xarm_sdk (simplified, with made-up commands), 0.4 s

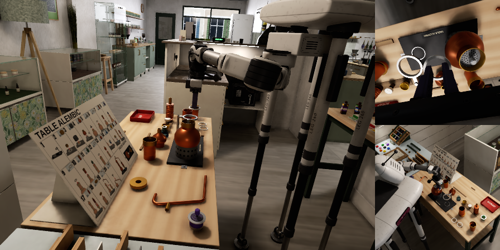R 557 -99 217, 1 -1 -100, 38 93 -1, 18. Base. Camera 922 867 511, -31 -88 -35, -95 31 6
arm.set_servo_cartesian([557.5, -99.5, 217.2, -179.6, 0.7, 157.9])
arm.set_gripper_position(141)
base.move(0.0, 0.0, 0.0)

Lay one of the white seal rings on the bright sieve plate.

arm.set_servo_cartesian([601.6, -38.2, 214.6, -179.9, 0.7, 158.0])
arm.set_gripper_position(166)
base.move(0.2, 0.1, 0.0)
